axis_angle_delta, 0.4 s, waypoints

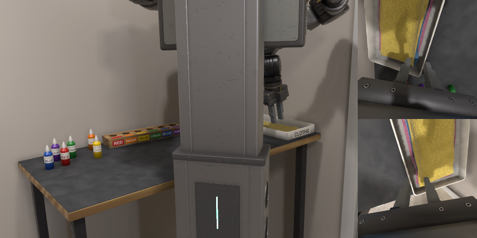R 492 -76 78, 18 -12 -98, 80 -56 22, 30. L 592 67 77, 18 -13 -98, -80 56 -22, 30. Base. Camera -963 -195 425, 92 33 -23, 32 -94 -4

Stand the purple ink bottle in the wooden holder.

right position: -0.2 0.2 0.5; rotation: 0.27 0.96 -0.11 0.6
left position: -0.1 0.2 0.6; rotation: 0.48 0.88 0.03 0.8
base: 0.0 0.0 0.0
